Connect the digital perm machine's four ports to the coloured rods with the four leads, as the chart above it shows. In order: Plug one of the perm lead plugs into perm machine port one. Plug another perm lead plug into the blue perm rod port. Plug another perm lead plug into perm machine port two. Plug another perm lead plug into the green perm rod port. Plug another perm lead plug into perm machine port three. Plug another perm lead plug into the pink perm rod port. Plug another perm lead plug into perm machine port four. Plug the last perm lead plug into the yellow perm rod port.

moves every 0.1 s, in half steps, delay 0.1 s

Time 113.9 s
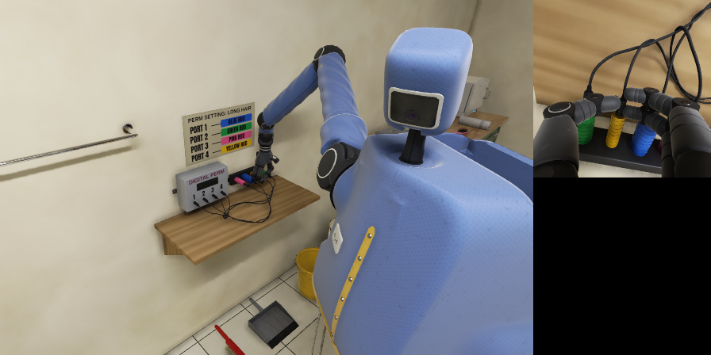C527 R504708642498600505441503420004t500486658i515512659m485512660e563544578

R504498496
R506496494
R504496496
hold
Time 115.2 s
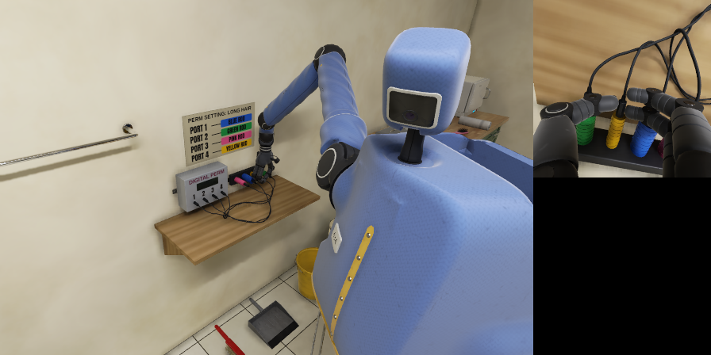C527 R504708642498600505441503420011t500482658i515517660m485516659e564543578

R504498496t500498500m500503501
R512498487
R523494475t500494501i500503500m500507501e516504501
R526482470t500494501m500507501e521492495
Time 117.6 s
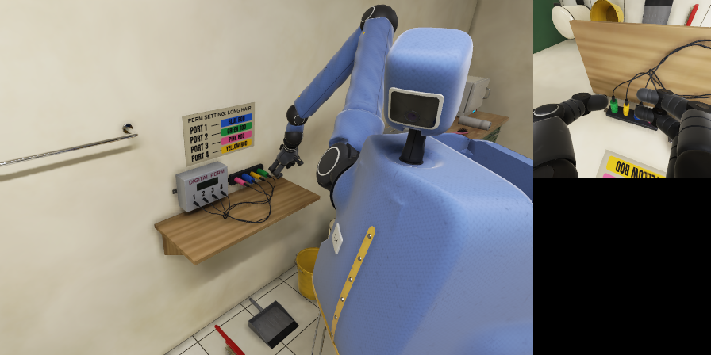C527 R527678610490587549427527437040t500468659i515531660m485530661e596510552

hold
hold
hold
hold
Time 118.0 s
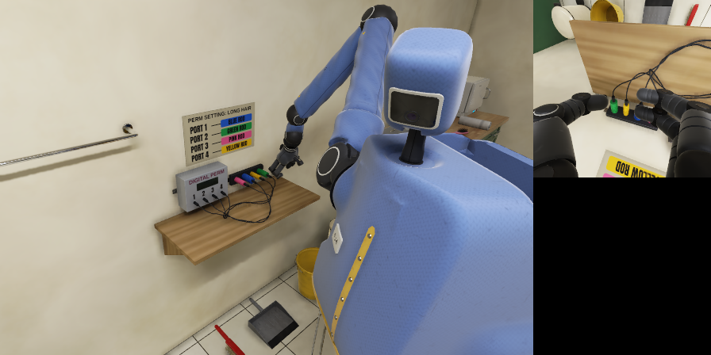C527 R527677610490587549427527437040t500468659i515531660m485530661e596510552

done
